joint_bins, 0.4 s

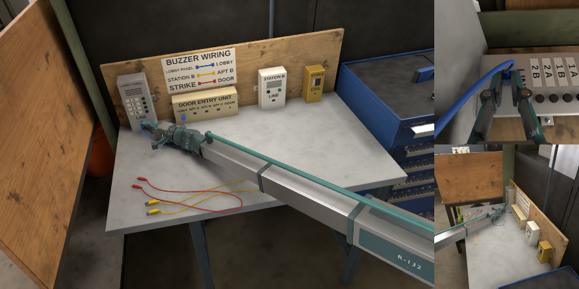R joints -34 80 267 267 118 -20 -30, 998 735 50, 61 79 0, -1 0 100, 12. Torso joints 574. Base. Camera -100 530 824, 76 -6 -65, -16 -98 -9

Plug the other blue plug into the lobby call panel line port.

129 128 131 131 125 128 133 0 128 128 128 128
